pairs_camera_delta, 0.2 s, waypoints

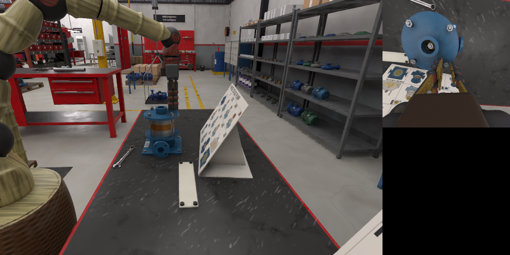R -84 -104 957, 0 93 37, -20 -36 91, 20. Camera 435, 1 -93 -36

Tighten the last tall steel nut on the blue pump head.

position x=+0 y=+0 z=+0 rotation rx=-0.2 ry=-6.0 rz=-2.5 grip=-11
